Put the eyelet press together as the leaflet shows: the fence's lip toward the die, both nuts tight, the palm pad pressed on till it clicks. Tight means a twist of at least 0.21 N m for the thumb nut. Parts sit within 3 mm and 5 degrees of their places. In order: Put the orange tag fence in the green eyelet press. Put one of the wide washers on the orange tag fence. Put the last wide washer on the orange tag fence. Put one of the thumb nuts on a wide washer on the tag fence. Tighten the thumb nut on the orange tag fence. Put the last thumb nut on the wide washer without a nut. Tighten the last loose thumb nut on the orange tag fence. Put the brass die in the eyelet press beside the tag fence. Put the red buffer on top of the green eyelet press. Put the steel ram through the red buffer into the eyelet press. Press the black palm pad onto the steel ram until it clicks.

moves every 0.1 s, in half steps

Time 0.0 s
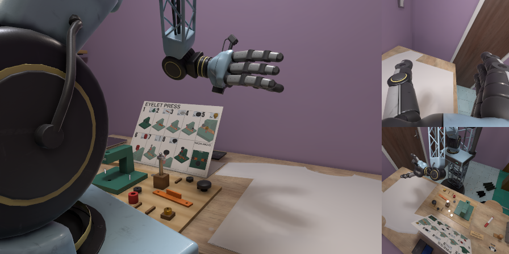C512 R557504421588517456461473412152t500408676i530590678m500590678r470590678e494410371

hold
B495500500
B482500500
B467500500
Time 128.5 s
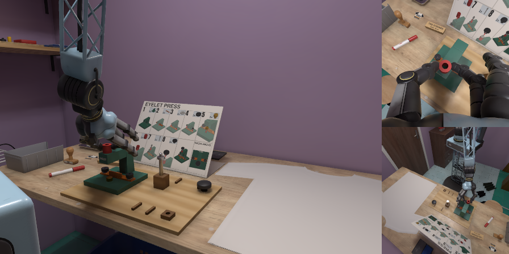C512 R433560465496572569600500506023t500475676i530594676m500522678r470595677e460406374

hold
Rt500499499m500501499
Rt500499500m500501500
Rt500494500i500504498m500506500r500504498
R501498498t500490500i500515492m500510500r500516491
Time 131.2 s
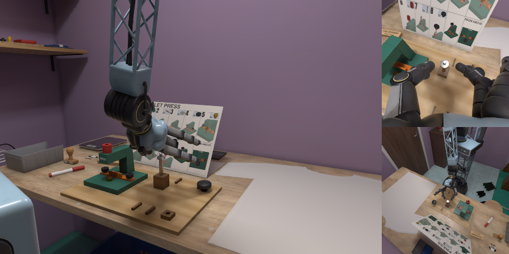C512 R478563457515563576598499481047t500463675i530624657m500534678r470625657e483411371

R503532520t500504500m500495500
R503528516t500504500m500495500
R500516511t500504500m500495500
R500508504t500504500m500495500
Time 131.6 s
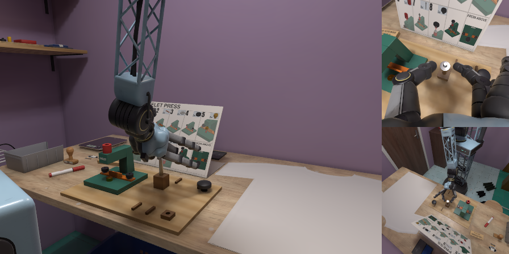C512 R478569461515563577598500481037t500468675i530624657m500528678r470625657e485416374

Rt500504500m500495500
Rt500504500m500495500
Rt500504500m500495500
Rt500504500m500495500
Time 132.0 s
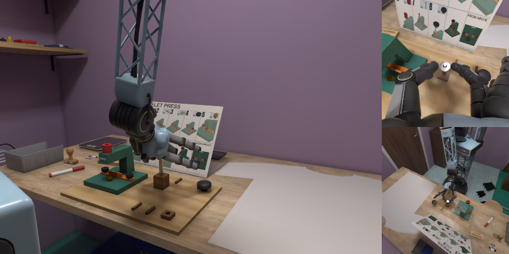C512 R478569461515563577598500481027t500472675i530624657m500523678r470625657e485417375

Rt500504500m500495500
Rt500504501m500495500
Rt500501500m500496499
Rt500507498i500496504m500487495r500495504
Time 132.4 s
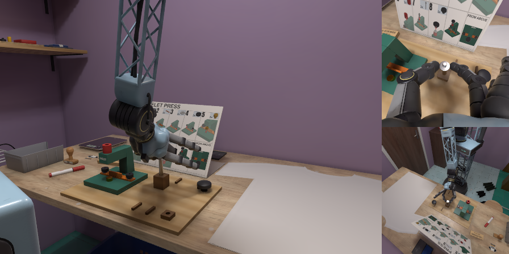C512 R478569461515563577598500481022t500474676i530624657m500520679r470624657e485417375

Rt500513495i500493506m500479491r500493506
Rt500514494i500493506m500478490r500493506
Rt500516494i500492506m500477490r500492506
Ri500492506r500492506
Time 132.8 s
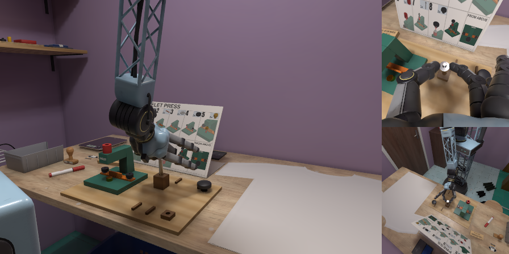C512 R478569461515563577598500481019t500475675i530616664m500518678r470615664e485417375

R498494499t500515495i500492506r500492506
R498488499i500492505r500492505
R500482500i500492505r500492505
R501480498i500492505r500492505
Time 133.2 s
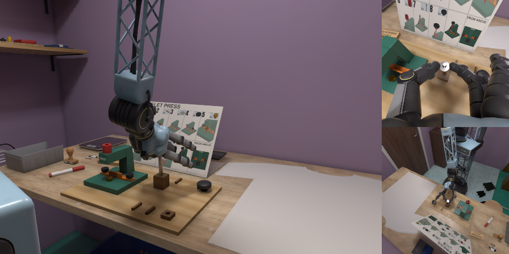C512 R478567461515563577598500481019t500475675i530606671m500518678r470606671e485415374

R501472498i500492505r500492504
R501460498
R500444500500498500500
R494432500498494499500r500495502
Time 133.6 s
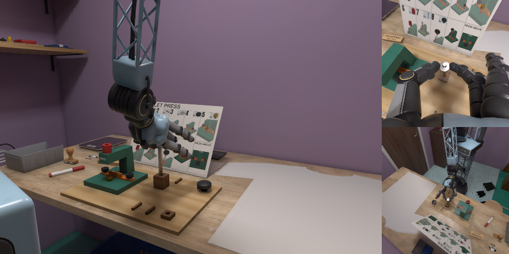C512 R478557461514563577598500482019t500475675i530600675m500518678r470599674e483408369

R472426500498484499500
R445426503499474502500
R426430504499470502500e489454455
R415432505500474500500e474456462
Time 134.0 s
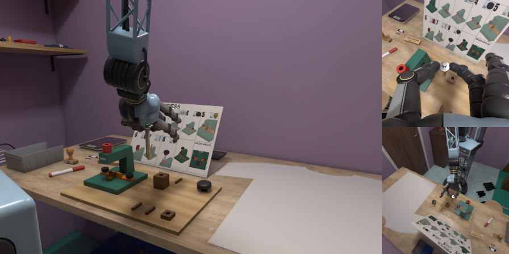C512 R466542462500563577600500500019t500475675i530599675m500518678r470595676e481397358

R405436507500482500500e458460469
R401440508500490500500e443464476
R402446510e428468482
R405452509502498501500e424472487
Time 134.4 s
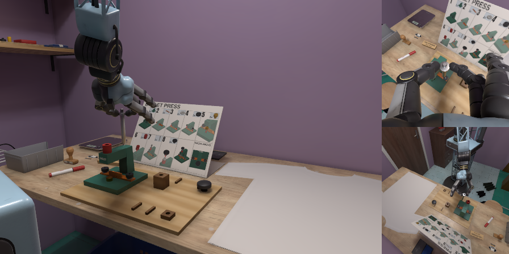C512 R445530464496563577600500506019t500475675i530599675m500518678r470595676e469389353

R416466509
R431480506
R458498504
R480508501
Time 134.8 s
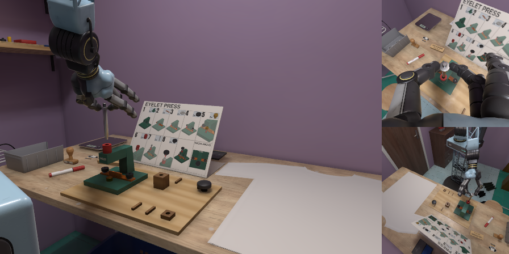C512 R433527465495563578600500506019t500475675i530599675m500518678r470595676e458386353

R496508500
hold
hold
R499500497
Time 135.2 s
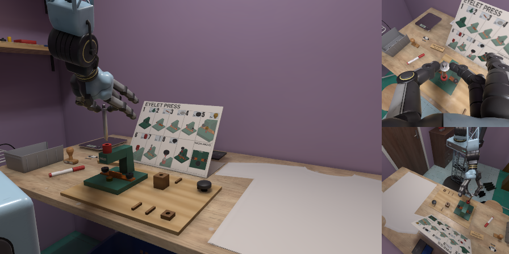C512 R432528465495563578600500506019t500475675i530599675m500518678r470595676e457387354

R501504498
R501506498
R501508498
R501508498
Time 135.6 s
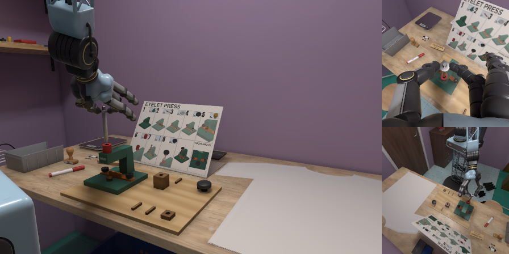C512 R432530465495563578600500506019t500475675i530599675m500518678r470595676e458388355

R503510499
R503510499
R501512498
R501512498
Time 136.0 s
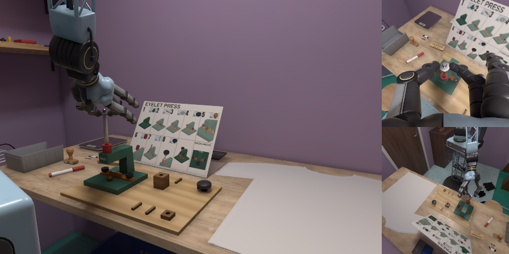C512 R433532465495563578600500506019t500475675i530599675m500518678r470595676e459389356

R501510498
R501510498
R501510498
R500510500
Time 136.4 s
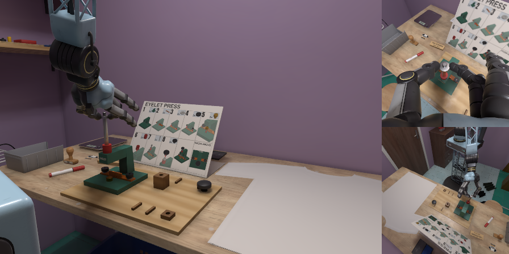C512 R433535465495563578600500506019t500475675i530599675m500518678r470595676e459391358

R500510500
R500512500
R501512498
R503510499
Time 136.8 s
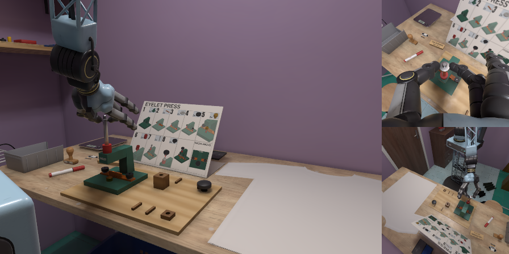C512 R433537465495563578600500506019t500475675i530599675m500518678r470595676e460393360

R501508498m500478491
R500510500
R500512500
R500512500
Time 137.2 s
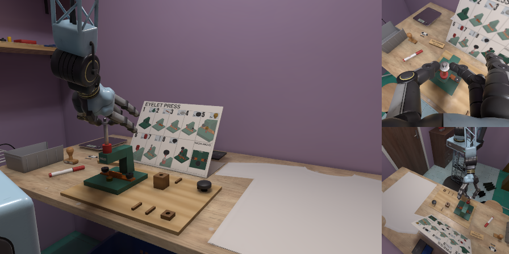C512 R433540465495563578600500506019t500476675i530599675m500518678r470595676e460394362

R501510498
R501508498
R501508498
R500506500
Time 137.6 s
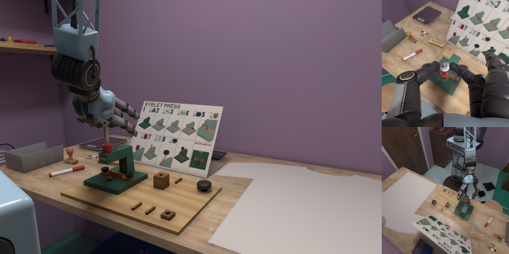C512 R433542465495563578600500506019t500476675i530599675m500518678r470595676e461396364

R500504500
hold
hold
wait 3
R501506498
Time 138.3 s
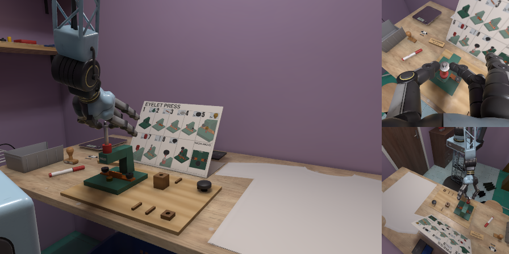C512 R433542465495563578600500506019t500476675i530599675m500518678r470595676e461396364

R501516498
R500532500
R502542501
R501548498
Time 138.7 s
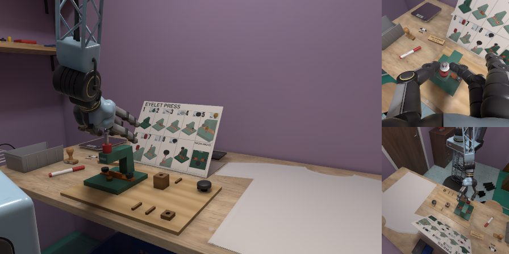C512 R433550465495563578600500506019t500476675i530599675m500518678r470595676e462401369

R501546498
R501536498
R500524500
R501510498
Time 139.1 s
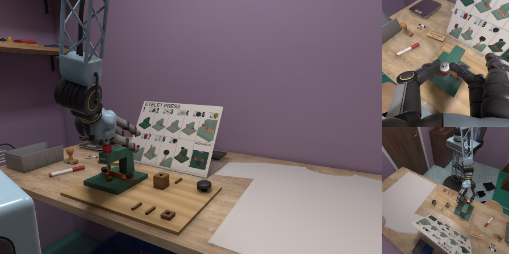C512 R433557465495563578600500506019t500476675i530599675m500518678r470595676e463407374

R501502498
hold
hold
R500500500t500508497m500489496
R501502498t500501500m500499500
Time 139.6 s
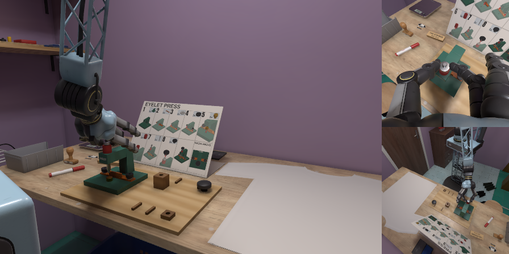C512 R433557465495563578600500506019t500475675i530599675m500518678r470595676e464408374

Rt500499500m500501500e494498500
Rt500499500
Rt500499500
R501498498t500499500m500500499
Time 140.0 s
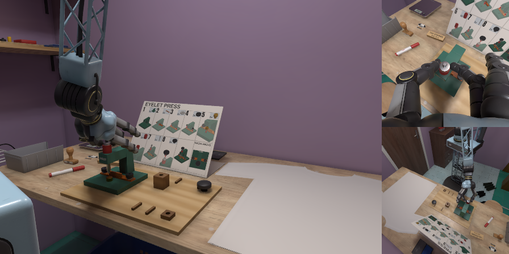C512 R433557465495563578600500506023t500474676i530599675m500521678r470595676e463408375

R501492492t500495500i500502499m500505500r500502499
R503484482t500490500i500513492m500512500r500515492
R516480468t500487500i500519488m500515500r500517491
R538484456t500487500i500518487m500514500r500516490
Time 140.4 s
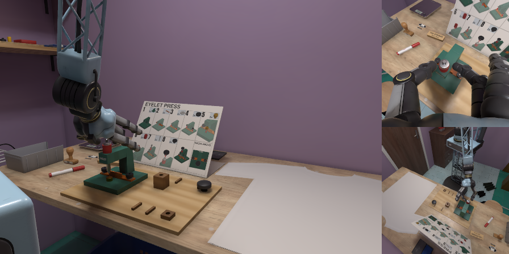C512 R434555461495563578600500506041t500466676i530609669m500530678r470606671e464405372

R566502454496500500500t500488500i500512491m500512500r500515489
R591518457494502500500t500488500i500508493m500511500r500513490
R606530467492504499500t500488500i500506495m500511500r500509493
R612536474490504498500t500490500m500510500r500506496
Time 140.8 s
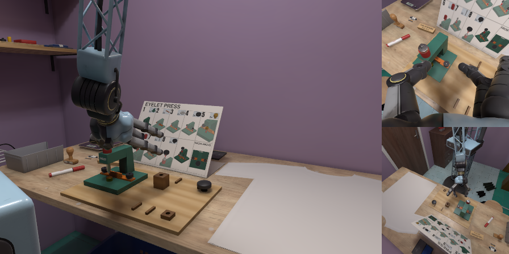C512 R452557452497565576600499505068t500452676i530623659m500544678r470622659e476404367

R612538480492502499500t500494500m500506500e573520489
R613540483t500498500e579528489
R614540487e588534486
R614540491
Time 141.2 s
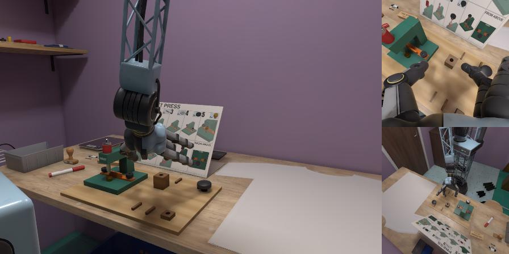C512 R475566448498568573600499504079t500447676i530625657m500549678r470625657e492409365

R614542493
R613542495
R611542501
R606542503
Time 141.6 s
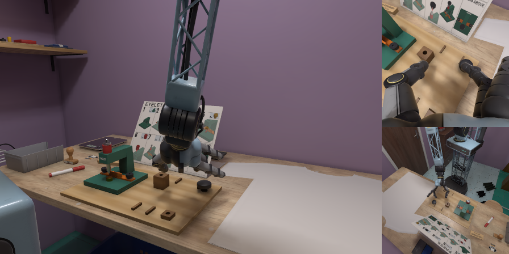C512 R499575447498568573600499504079t500447676i530625657m500549678r470624657e512419360

R592540506
R574534508
R546526509
R522518508500502500500
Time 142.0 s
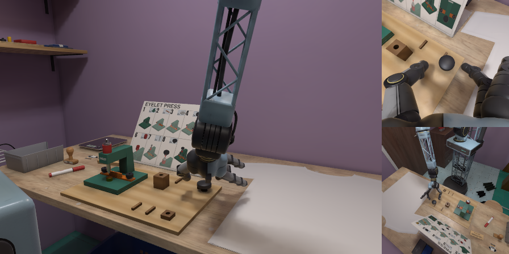C512 R515582449498568573600499504079t500447676i530625657m500549678r470624657e524428356

R507510505
hold
hold
hold
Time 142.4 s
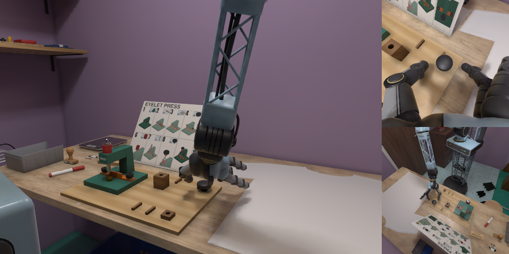C512 R516584450498568573600499503079t500447676i530625657m500549678r470624657e525430356

R500504504t500504500m500496500
R499512508t500505500m500495500
R499524515t500505500m500495500e497522520
R497530518t500505500m500495500e495528524
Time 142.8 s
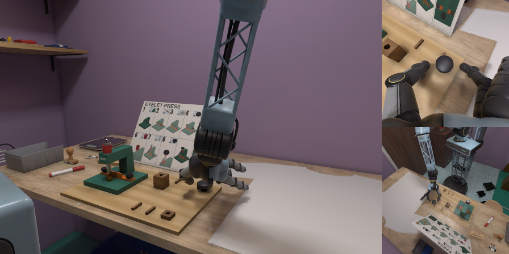C512 R516587452498568573600499503070t500451676i530625657m500545678r470624657e525432358

R497526518t500505500m500495500e497526520
R500518513t500505500m500495500e497516514
Rt500505500m500495500
Rt500505500m500495500
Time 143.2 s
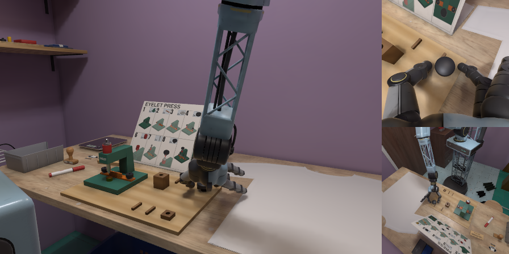C512 R516590454498568573600499503060t500456676i530625657m500540678r470624657e524436361

Rt500505500m500495500
R500500500t500505500m500495500
Rt500505500m500495500
Rt500505500m500495500
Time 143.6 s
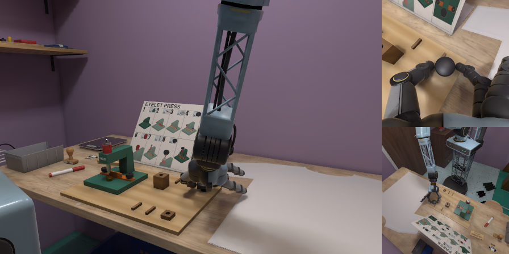C512 R516591454498568573600499503049t500462676i530625657m500534678r470624657e524436361

Rt500505500m500495500
Rt500505500m500495500
Rt500501500m500498500
Rt500510497i500498502m500484495r500497503
R500498500t500520494i500495505m500470489r500493506
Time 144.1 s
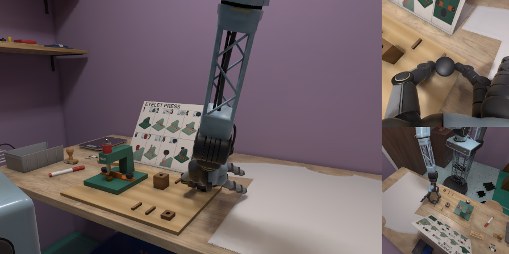C512 R516590454498568573600499503044t500464676i530624657m500531678r470624657e524436361

R500490500t500527491i500492507m500461483r500493506
R498478499i500492507r500492506
R483464500t500527491i500492506m500461484r500492506
R464454499t500526491i500492506r500492506
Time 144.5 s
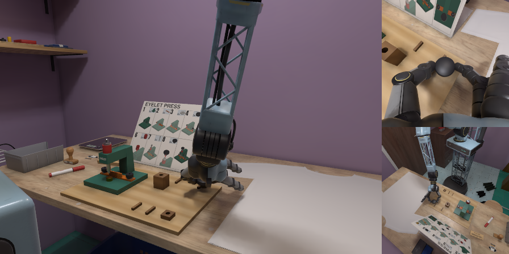C512 R515586454498568573600499503041t500466676i530615665m500530678r470615665e523433360

R437442504500498500500i500493505r500492505
R414436506i500493505r500492505
R399436507498498499500i500495503r500493504
R392436509i500498501r500492504e408434517
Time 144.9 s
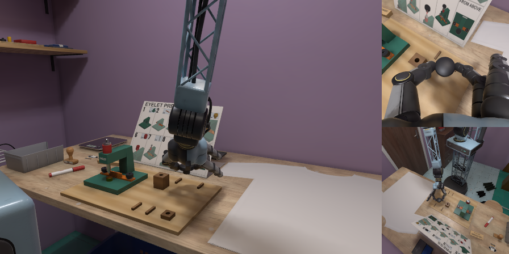C512 R498573455498568573600499504041t500466676i530607671m500530678r470606671e510420362

R391438511500498500500e405438514
R391440511i500497501r500494503e404442511
R389442512500498500500i500496502r500494503e404446507
R388444514i500495503e405450503
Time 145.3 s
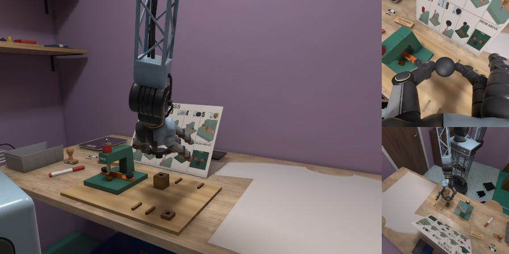C512 R475561458497568573600499505041t500466676i530604672m500530678r470598675e490407364

R387446516i500494503e404454500
R387446517500498500500e403458496
R387450517e402462493
R391456517i500497501e404468494
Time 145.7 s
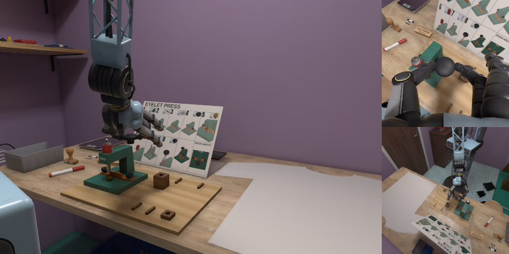C512 R451550461496568573600499506041t500466676i530598675m500530678r470595676e469398364

R402464517
R417476516i500497501
R449496511
R476510506
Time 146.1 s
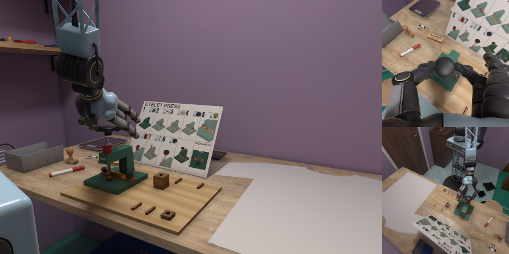C512 R434545465496568573600499506041t500466676i530595676m500530678r470595676e455395364

R493510502
hold
hold
hold
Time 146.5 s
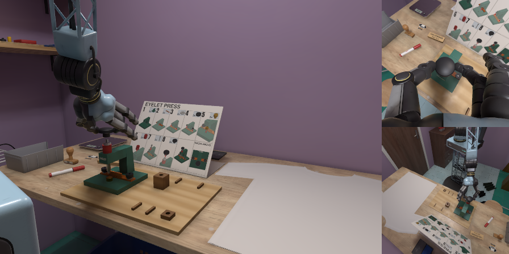C512 R433546465496568573600499506041t500466676i530595676m500530678r470595676e454396365

hold
R501504498
R499506497
R498508499
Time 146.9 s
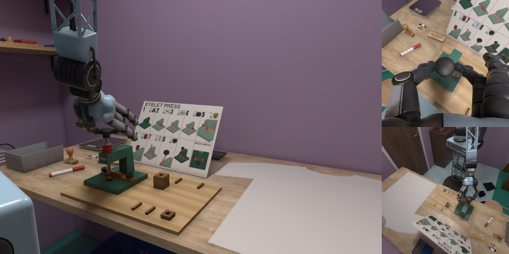C512 R433547465496568573600499506041t500466676i530595676m500530678r470595676e454397365

R498510499
R500510500
R500510500
R501510498
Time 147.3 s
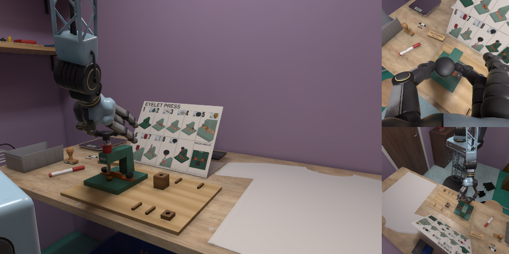C512 R433549465496568573600499506041t500466676i530595676m500530678r470595676e454398367

R501510498
R501510498
R500510500
R500508500
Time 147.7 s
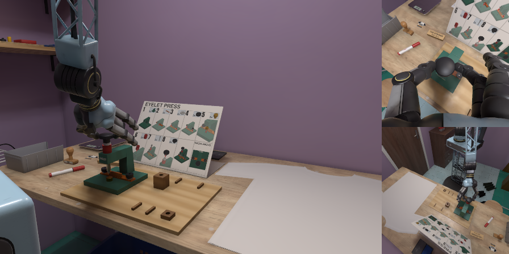C512 R433551465496568573600499506041t500466675i530595676m500530678r470595676e455400368

R501508498
R501508498
hold
R500500500500500500500
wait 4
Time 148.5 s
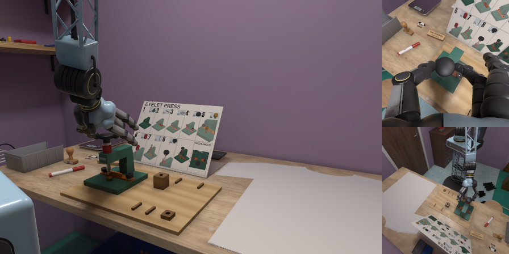C512 R433551465496568573600499506041t500466675i530595676m500530678r470595676e455400369

hold
R501502498498500499500t500523492m500464486
Rt500511497m500483495
Rt500499500m500500501
Rm500501500
hold
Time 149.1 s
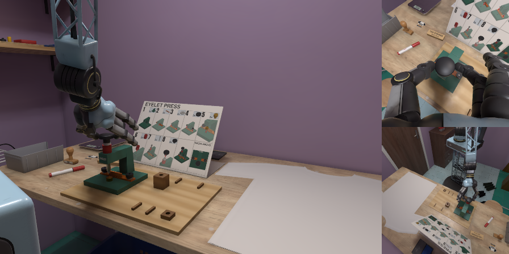C512 R433551465496569573600499506045t500464676i530595676m500533678r470595676e455400368

Rt500499500
R500502500m500501500
R501500498t500494500i500505497m500506500r500505497
R501492492t500490500i500516491m500511500r500517491
R503482482t500486500i500520488m500513500r500517491
